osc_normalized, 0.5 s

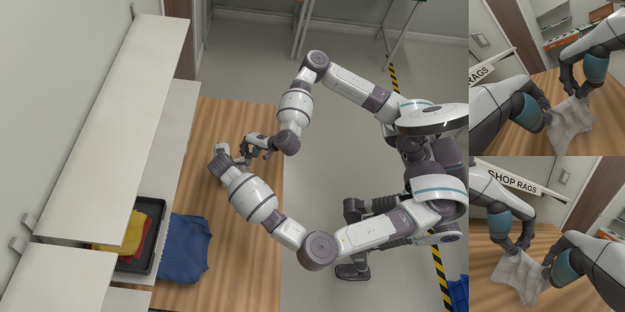R 781 -46 930, 23 3 -97, 69 -71 14, 0, tips 23 54 150, 30 72 154, 6 68 152. L 869 8 930, -12 -17 -98, -34 93 -12, 0, tips 23 -52 151, 30 -71 154, 6 -72 153. Base. Camera 828 881 2194, 1 -59 -81, -99 -10 7

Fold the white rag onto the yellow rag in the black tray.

[-0.058, -0.005, 0.314, -0.053, -0.047, 0.247, 1.00, 0.000, 0.000, 0.000, 0.000, 0.000, 0.000, 0.000, 0.000, 0.000, -0.117, 0.077, 0.315, -0.066, -0.032, 0.225, 1.00, 0.000, 0.000, 0.000, 0.000, 0.000, 0.000, -0.002, 0.007, 0.002, 0.000, 0.000, 0.000]
